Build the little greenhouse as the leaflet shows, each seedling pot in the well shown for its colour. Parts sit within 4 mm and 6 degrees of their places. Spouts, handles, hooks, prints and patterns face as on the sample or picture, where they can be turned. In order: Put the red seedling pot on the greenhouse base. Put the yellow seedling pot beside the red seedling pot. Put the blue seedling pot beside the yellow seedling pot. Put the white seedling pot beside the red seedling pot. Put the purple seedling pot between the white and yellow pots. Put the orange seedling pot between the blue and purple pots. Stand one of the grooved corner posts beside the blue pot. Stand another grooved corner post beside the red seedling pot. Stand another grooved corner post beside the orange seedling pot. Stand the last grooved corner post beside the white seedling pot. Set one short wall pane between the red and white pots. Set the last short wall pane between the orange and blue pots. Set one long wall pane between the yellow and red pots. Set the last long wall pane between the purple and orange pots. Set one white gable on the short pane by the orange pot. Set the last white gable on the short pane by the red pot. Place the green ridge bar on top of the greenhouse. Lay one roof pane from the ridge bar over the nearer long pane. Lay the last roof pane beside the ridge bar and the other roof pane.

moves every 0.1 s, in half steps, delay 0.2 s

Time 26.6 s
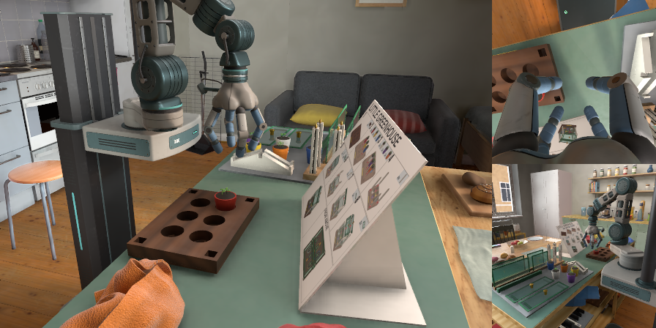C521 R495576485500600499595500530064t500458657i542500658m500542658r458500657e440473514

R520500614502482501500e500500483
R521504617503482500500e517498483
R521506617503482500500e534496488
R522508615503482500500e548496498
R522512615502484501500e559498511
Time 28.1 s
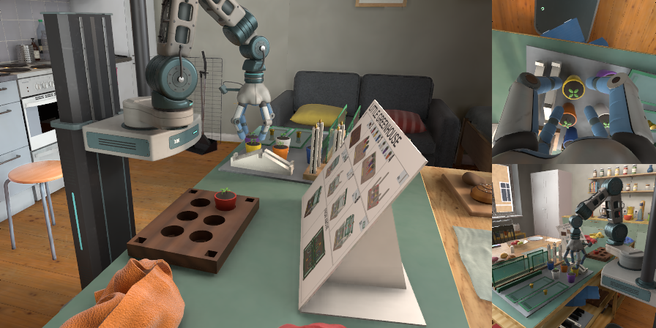C521 R506587552500600500580500559064t500458657i542500658m500542658r458500657e461474523

R501512498
R501524498
R500538500
R500546500
R500542500
R500530500e516510509
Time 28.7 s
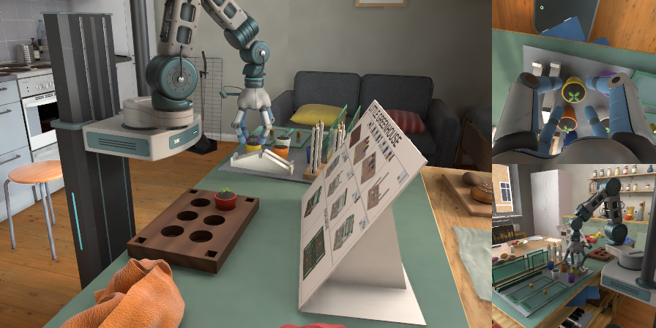C521 R507591552500600500580500559064t500458657i542500658m500542658r458500657e464475525

R498514499e506510502
hold
hold
Rt500505500i494500500m500494500r505500500
R500500500
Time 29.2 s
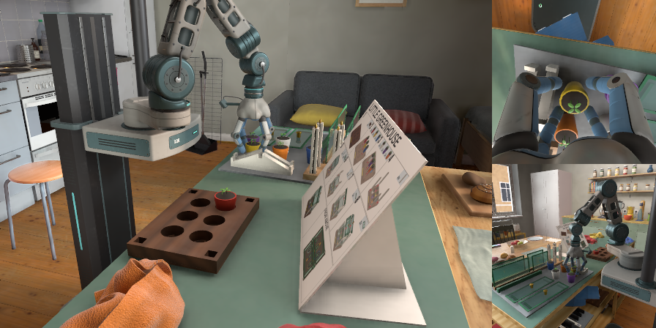C521 R506599551500600500580500559064t500458657i542500658m500542658r458500657e468477527

Rt500505500r505500500
Rt500505500i494500500m500494500r505500500
Rt500505500i494500500m500494500r505500500
Rt500505500i494500500m500494500r505500500
Rt500502500i499500500m500499500r505500500
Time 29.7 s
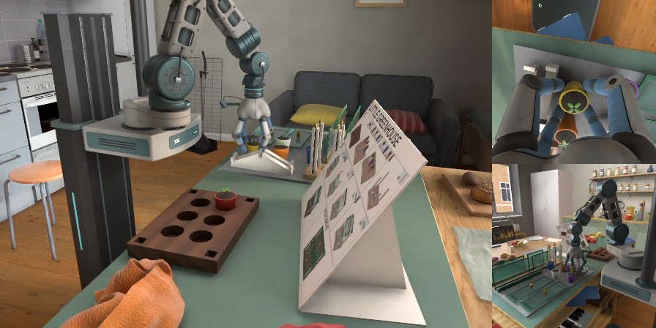C521 R507599552500600500580500559052t500464657i535500658m500535658r464500657e468477527

Ri496500498m500496498r502500499
Rt500504499i491500497m500491497r507500498
Rt500508497i486500495m500486495r511500496
Ri486500495m500486495r512500495
Rt500508497
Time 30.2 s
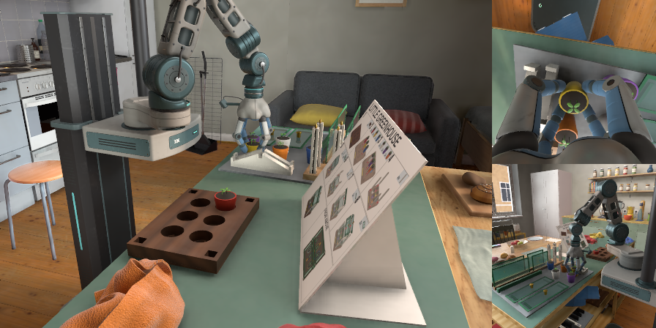C521 R507599552500600500580500559046t500467658i532500658m500532658r467500658e468477527

hold
hold
R500484500
R500466500
R499444494
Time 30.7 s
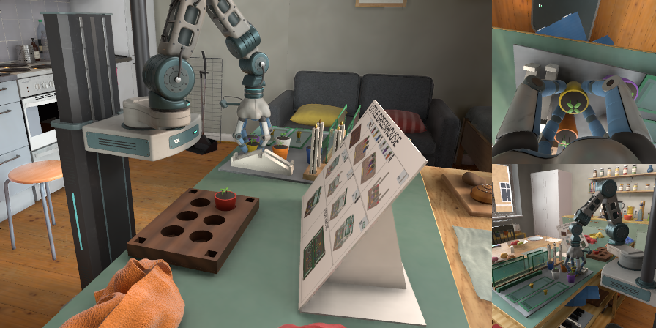C521 R507599552500600500580500559045t500468657i532500658m500532657r468500657e468477527

R497428488
R493422472
R490428460
R487444446
R483460435
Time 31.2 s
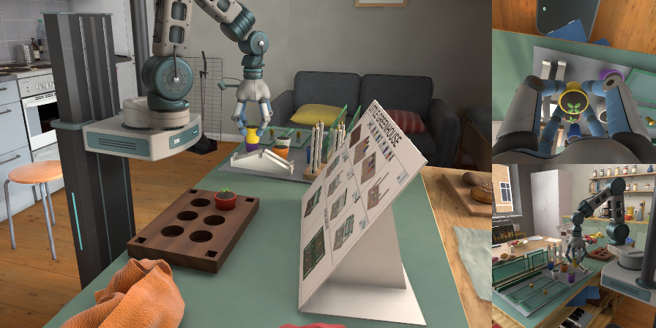C521 R506584549501600500580499559045t500468657i532500658m500532657r468500657e457474520

R479476420
R478486409
R477492399
R477494393499498502500
R478496392
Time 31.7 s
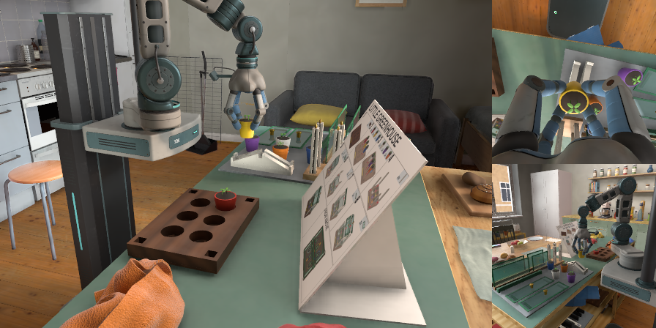C521 R501574531501600500580499559045t500468657i532500658m500532657r468500657e442473510

R479496390
R481496391
R481496391
R481498391
R482498390
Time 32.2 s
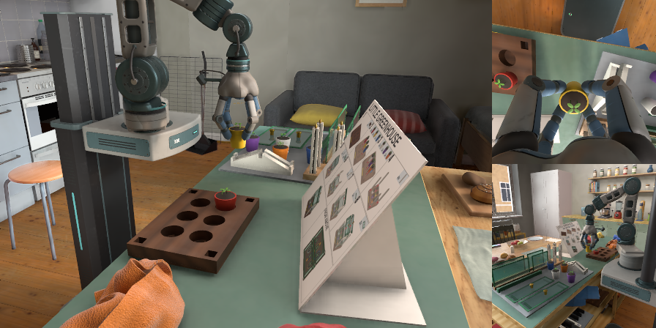C521 R496573502500600500580500560045t500468657i532500658m500532657r468500657e433473507

R483498391
R483498391498498499500
R483500391
R483502391
R482508393e517516450
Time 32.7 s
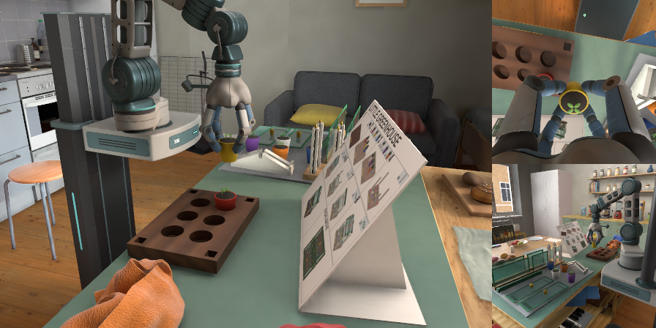C521 R490572471500600501579499561045t500468657i532500658m500532657r468500657e434473502

R484516397
R484526407
R489536420
R494544441
R495548456
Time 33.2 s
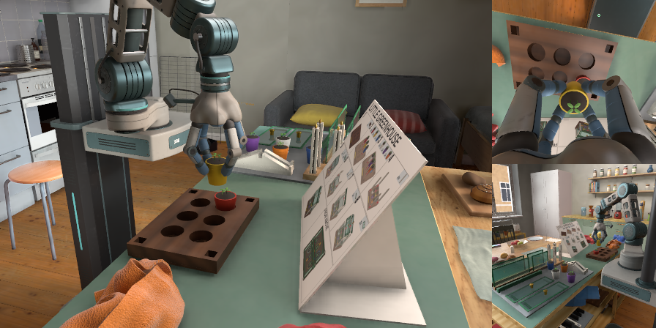C521 R486577444500600501579499561045t500468657i532500658m500532657r468500657e439477489

R498546476
R500538490
R500522497
hold
hold
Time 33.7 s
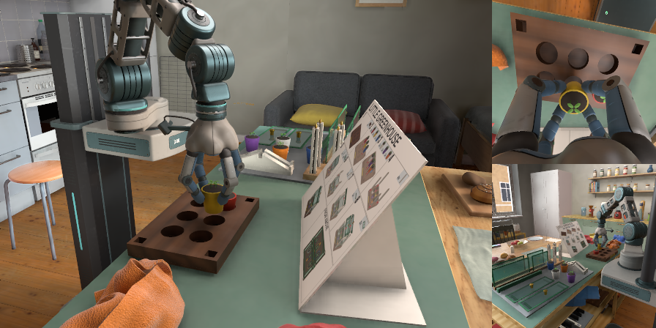C521 R484588436500600501579500561045t500468657i532500658m500532657r468500657e444482480

hold
R502512501
R502526501
R502540501
R500542500
R500536500
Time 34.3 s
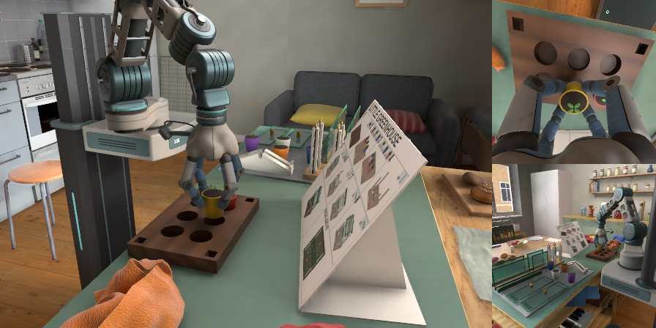C521 R485590436500600500579500561045t500468657i532500658m500532657r468500657e445483479

R500524500
R500512500
hold
hold
hold
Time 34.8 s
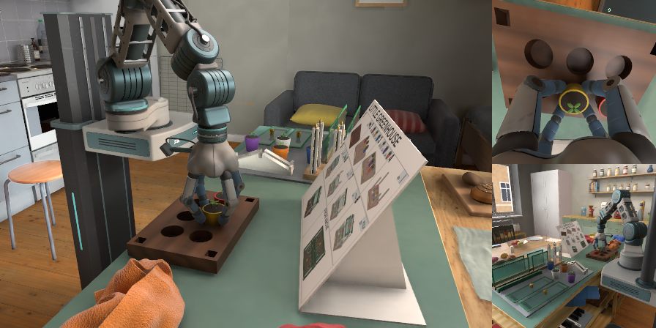C521 R485599436500600500579500561045t500468657i532500658m500532657r468500657e448486476

Rt500504499i493500498m500493498r505500499
Rt500499500i500500501m500499500r499500500
Rt500498500i502500500m500502500r498500500
Rt500496500i504500500m500504500r496500500
Rt500490500i511500499m500511499r490500500
Rm500511499
Rm500507500r494500500
Rt500498500i503500500
hold
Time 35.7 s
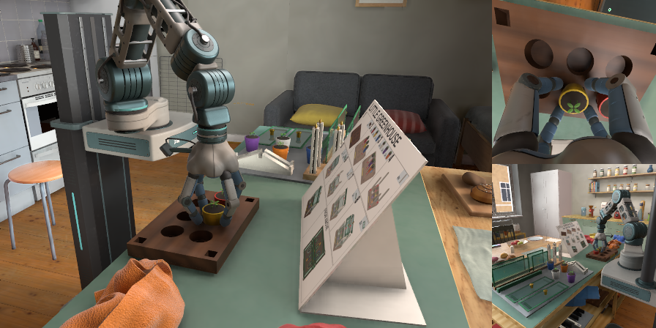C521 R485599436500600500579500561064t500458657i541500658m500541657r459500657e448486476

hold
R500486500
R500468503
R501450506
R505444514
R512444531
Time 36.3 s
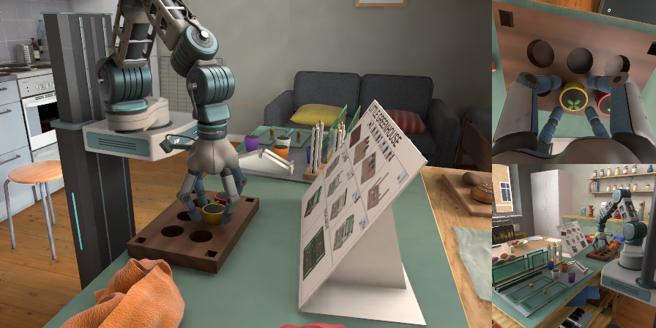C521 R485597436500600500579500561068t500456657i544500658m500544658r457500657e447485478

R518450553
R526456576
R532464591
R537472602500500500500
R539480606
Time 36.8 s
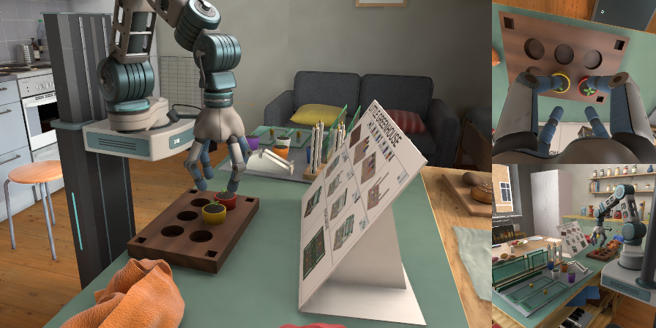C521 R488582446501600500579500561068t500456657i544500658m500544658r457500657e443478488

R538484607498500499500e490490540
R538488607
R536490606500500497500
R541492607
R541490607502500497500
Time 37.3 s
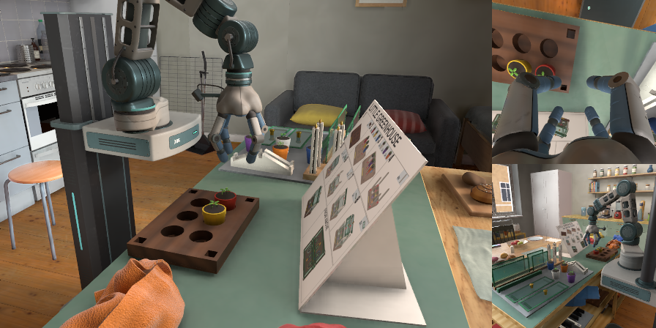C521 R497577471501600498579501561068t500456657i544500658m500544658r457500657e441474500

R541490607502500497500
R543492604
R549494603500500497500
R551494602501502496500
R554494602
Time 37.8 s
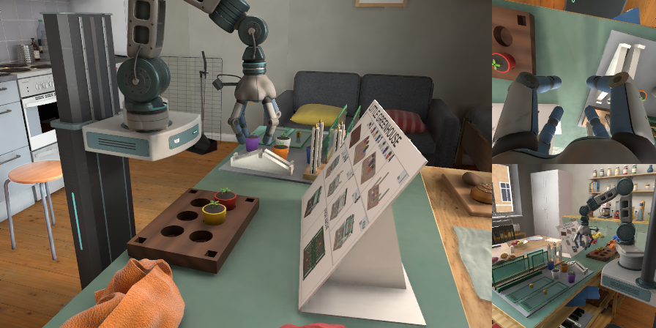C521 R509574501504600498580499560068t500456657i544500658m500544658r457500657e444473507

R559496598502500497500
R565498595504500495500
R568500590
R572502585502500497500
R575506577
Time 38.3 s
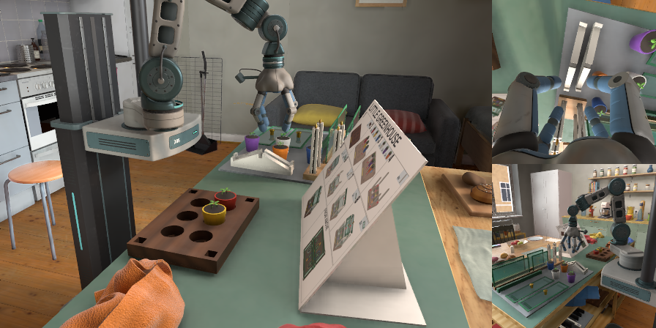C521 R522573525506600498580496560068t500456657i544500658m500544658r457500657e457474515

R573512566502500497500
R567522547
R561532528
R551542505
R539546487e542528501
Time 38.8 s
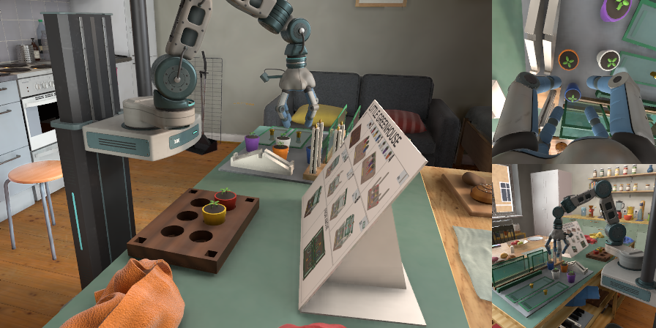C521 R541575545508600499580494559068t500456657i544500658m500544658r457500657e476478526

R525542476
R512532477
R505516486
hold
R500500497
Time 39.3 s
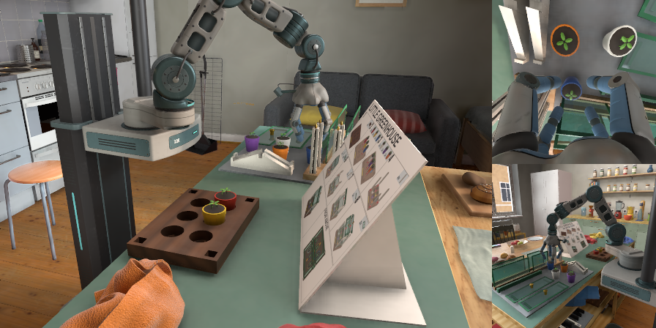C521 R552586544508600500580493559068t500456657i544500658m500544658r457500657e487484527

hold
hold
R500510500
R501524498
R503540500
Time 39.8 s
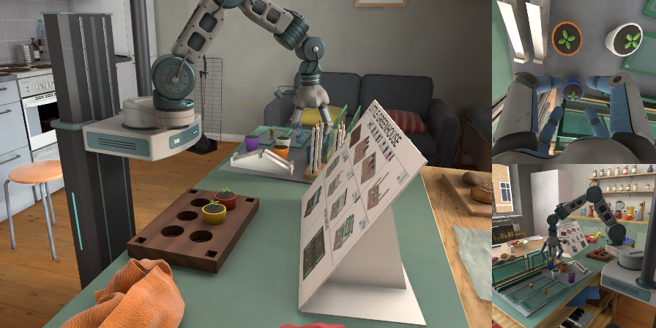C521 R552587543509600500580493559068t500456657i544500658m500544658r457500657e487484527

R503546500
R503540500
R503530500
R500516500
hold
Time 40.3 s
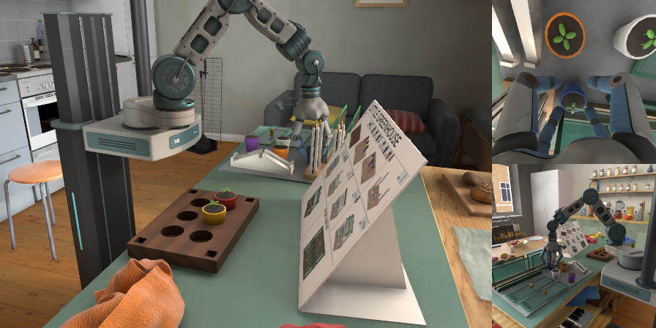C521 R553597543509600500580493559068t500456657i544500658m500544658r457500657e491488528

hold
Rt500505500i495500500m500495500r505500500
hold
Rt500505500i495500500m500495500
Rt500505500i495500500m500495500r505500500
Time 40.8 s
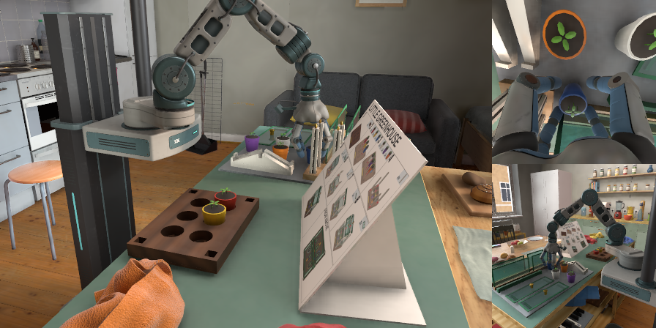C521 R553598543509600500580493559064t500459657i542500658m500542658r459500657e492488528

Rt500505500i495500500m500495500r499500500
Rt500505500i495500500m500495500r499500500
Rt500505500i495500500m500500499
Rt500505500i495500500m500501500
Rt500505500i495500500
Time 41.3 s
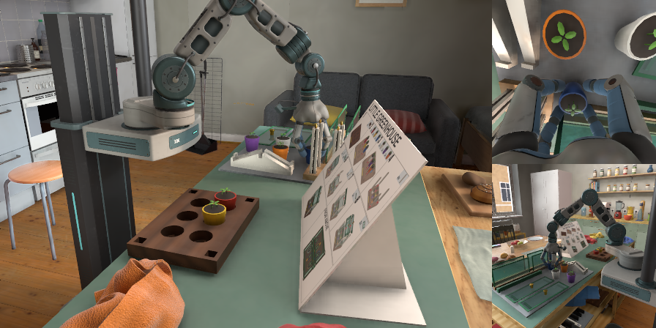C521 R553598543509600500580493559051t500466657i535500657m500536658r461500658e492488528

Rt500502500i495500500
Rt500499500i495500500
Ri495500500
Rt500502499i498500499m500497499r502500499
Rt500506498i494500497m500492497r507500498
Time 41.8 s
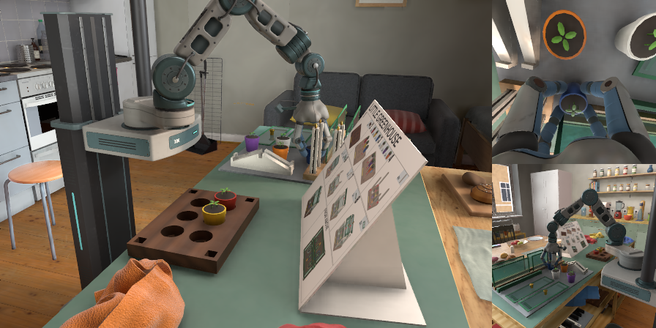C521 R553598543509600500580493559049t500470658i528500658m500537658r460500657e492488528

Rt500509497i490500495m500487496r512500497
Rt500508497i488500495m500486496r514500496
Rm500487496
Ri490500496
hold
hold
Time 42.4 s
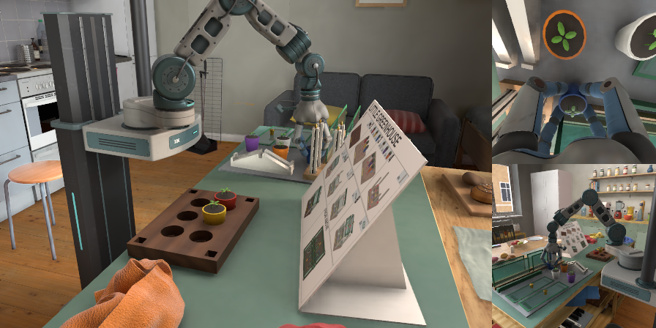C521 R553598543509600500580493559044t500472657i526500657m500535657r462500657e492488528

R499488502
R495476504
R486466512
R476460519
R462448524
R452440522
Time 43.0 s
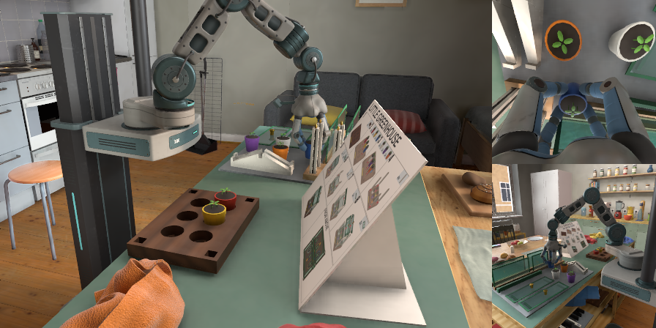C521 R551593545509600500580493559044t500472657i526500657m500535657r462500657e490486528

R448440509
R448446494
R449456472
R451466452500500503500
R454476431
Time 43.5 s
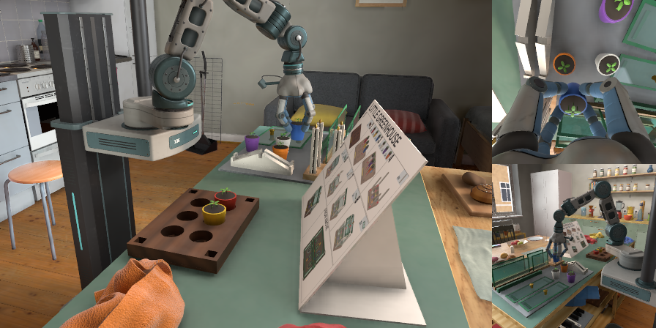C521 R538579547509600500580493559044t500472657i526500657m500535657r462500657e475478526

R456486415
R455490402
R454494397499498502500
R454494394
R454496394
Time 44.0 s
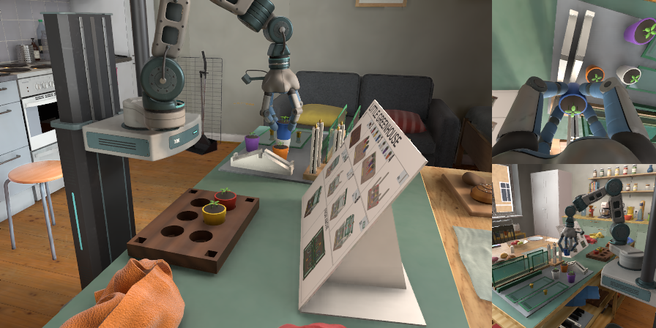C521 R527574529509600500580493559044t500472657i526500657m500535657r462500657e460474515

R454496394
R454496394499500502500
R454496394
R453496391
R455496392
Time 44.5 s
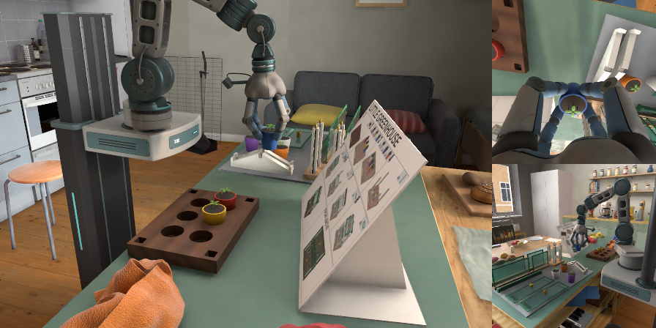C521 R514573498508600500580494560044t500472657i526500657m500535657r462500657e447473507

R454498394e475504469
R454498394
R452498393
R454496394
R454498394498498499500
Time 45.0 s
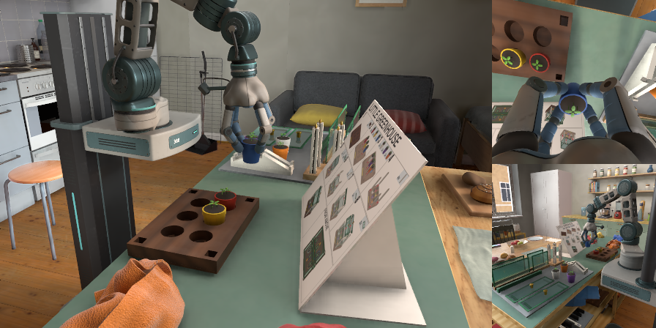C521 R503572473507600500580494560044t500472657i526500657m500535657r462500657e440474500

R452500393
R454502394
R455508395
R456514398i491501497r513501496
R459524408
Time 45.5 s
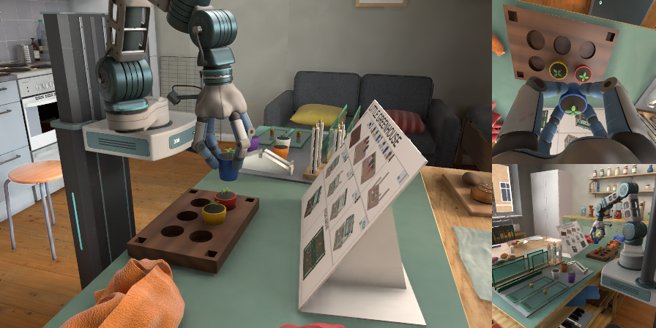C521 R489572443508600500579494561044t500472657i526500657m500535657r462500657e438477490

R466534421498500499500
R475544439
R480550456
R489548475
R495540489
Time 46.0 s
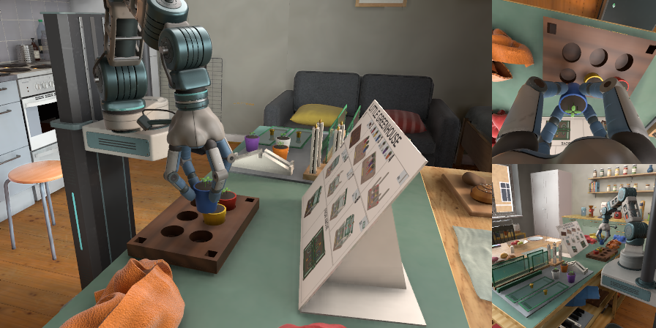C521 R480581422508600500579493561044t500472657i526500657m500535657r462500657e438483476

R500522497
hold
hold
hold
R502500501
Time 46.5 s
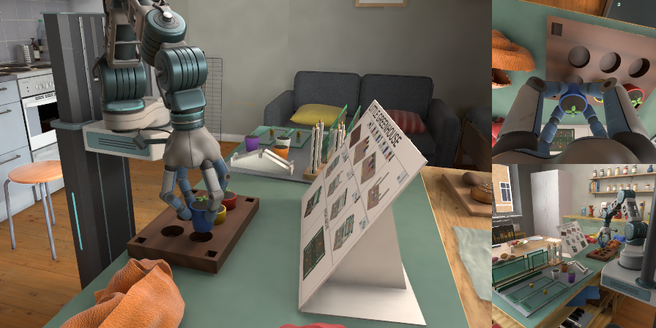C521 R479588419508600500579493561044t500472657i526500657m500535657r462500657e440486472

hold
R502500501
R502500501i491501496r513501496
Ri491501496r513501496
Ri491501496r513501496
Ri491501497r513501496
Ri491501497r513501496
R497506500i491501497r513501496
R492516501i491501496r513501496
R490530503i491501496r513501496
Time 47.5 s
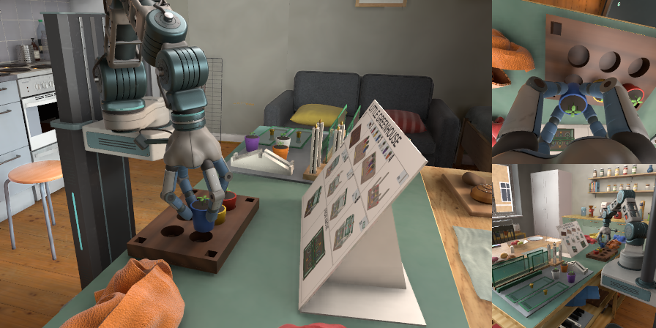C521 R480588419508600500579494561044t500472657i526500657m500535657r462500657e440486472

R493542502i491501496r513501496
R499542502i491501497r513501496e502520484
R500532500i491502497r513501496
R497518500i491502497r513502496
Ri491502497r513502496
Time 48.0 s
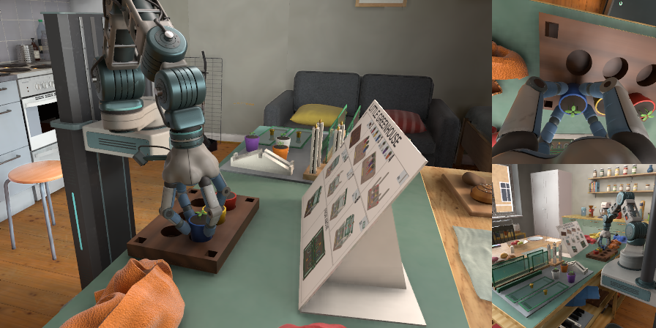C521 R478597420508600500579494561044t500472657i526500657m500535657r462500657e440489469

R500502500i491502496r513502496
Ri491502496r513502496
Ri491502496m501487496r513502496
Rt500505498i493501497m500490497r510501497
Rt500502499i498500499m500497499r503500499
R500498500t500499500i501500500m500501500r499500500
Rt500497500i503500500m500503500r497500500
Rt500495500i505500500m500505500r495500500
Rt500487500i514500500m500509500r490500500
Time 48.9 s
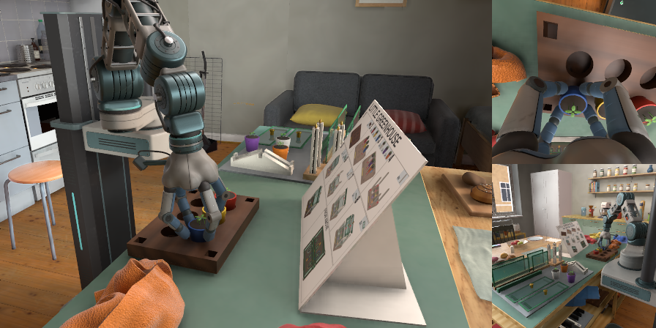C521 R478598420508600500579494561046t500471657i527500657m500537657r461500657e440490468

Rt500490500m500506500r494500500
Rm500501500r500500501
Rm500498500r506500500
Rt500499501
hold
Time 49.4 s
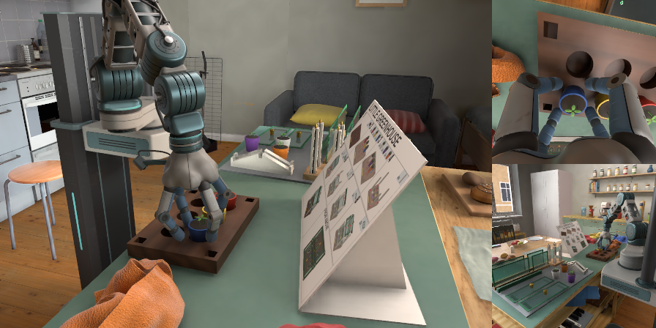C521 R478598420508600500579494561066t500459657i540500657m500544657r453500657e440490468

Rm500499500r501500500
hold
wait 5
R497484500
R496468502
R496454505
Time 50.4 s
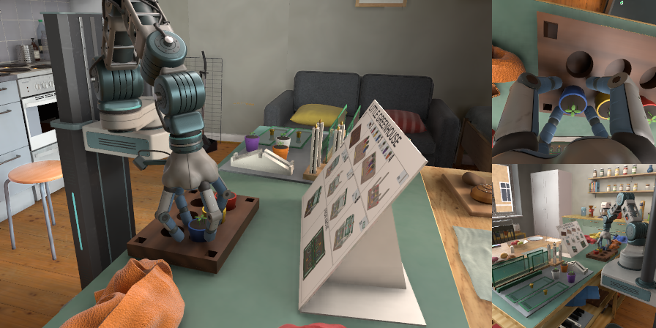C521 R478598420508600500579494561064t500458658i542500657m500542657r458500657e440490468

R501448513t500497500i503500500m500503500r497500500
R510448530500500503500
R519454551
R530462574499500504500
R536470589499500504500
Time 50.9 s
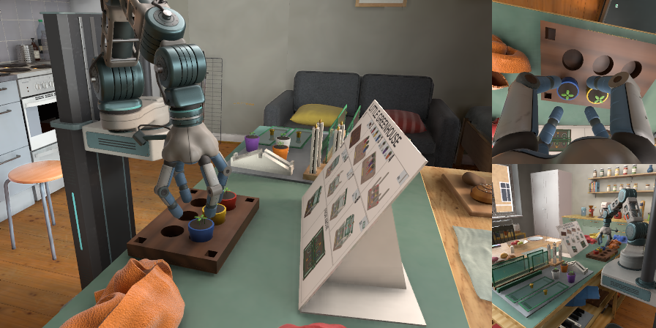C521 R479586424508600499579494561069t500456658i544500657m500544657r456500657e438485474

R541478600501500506500
R543484604501500506500
R545488605501500506500
R546492603499500504500
R544494602
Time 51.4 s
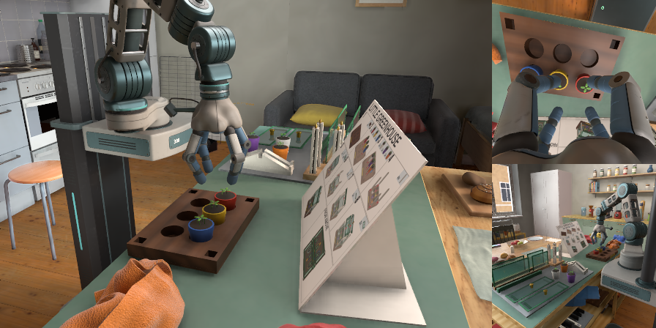C521 R487579446504600498579498561070t500455658i544500657m500544657r455500657e439477489

R543496604502500501500
R542496605
R542496605
R540498604502500501500
R540498604
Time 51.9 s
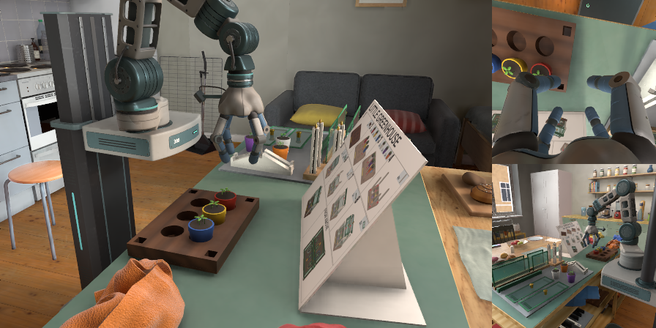C521 R500578476502600498580500561070t500455658i544500657m500544657r455500657e442474500

R540500604
R540500604503500500500
R539502606504502501500e531504518
R538502607
R536502606
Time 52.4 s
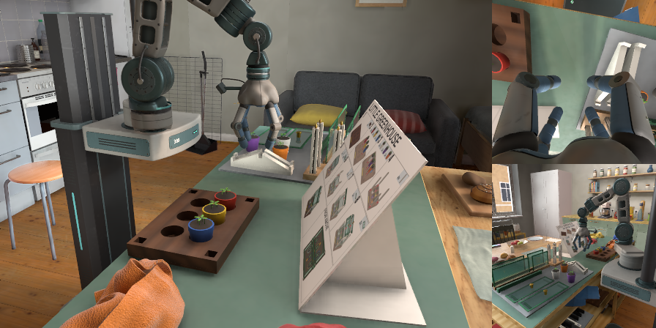C521 R510578503502600498580500560070t500455658i544500657m500544657r455500657e447473507

R536502606
R536504606
R535506605502500501500
R535506605
R536508606
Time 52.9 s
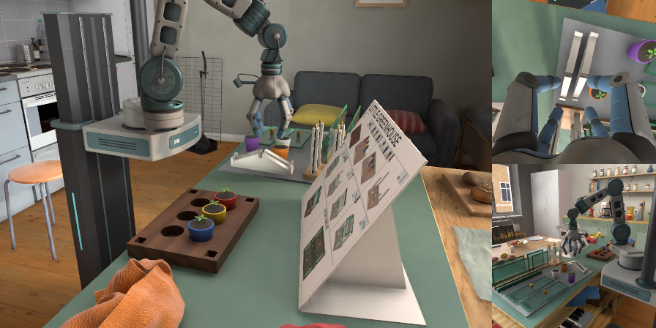C521 R519578531501600499580500560070t500455658i544500657m500544657r455500657e458475515

R536510606
R535514605
R532520595
R527526582
R519530556
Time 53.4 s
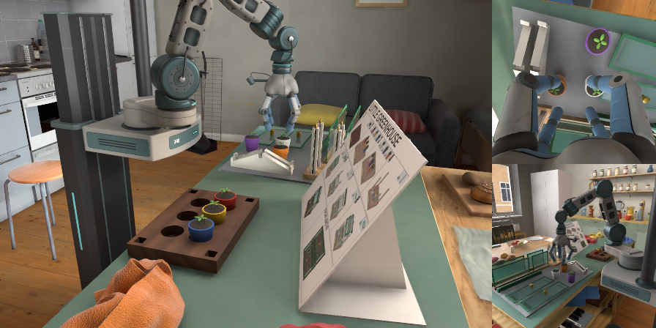C521 R529581559500600499580500560070t500455658i544500657m500544657r455500657e473477529

R509528532
R505516511
hold
hold
R498500499
